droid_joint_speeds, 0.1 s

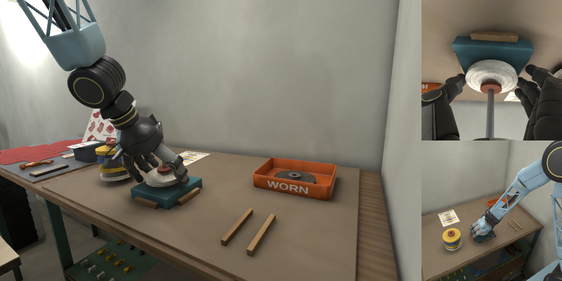R joints -12 18 3 135 -101 9 24, 626 111 71, 50 -1 -87, 1 100 0, 105, tips 0 -66 176, 30 80 178, 0 62 177, -30 67 178. Torso joints 479. Base. Camera 230 -311 278, 81 54 -22, 54 -84 -7

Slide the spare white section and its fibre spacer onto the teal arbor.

[0.00, 0.02, 0.00, -0.02, 0.01, 0.00, 0.00, 0.41, 0.000, -0.019, -0.004, 0.000, 0.000, 0.000, 0.000, 0.039, -0.005, 0.000, 0.000, 0.000, 0.000, 0.000, 0.000, 0.00]
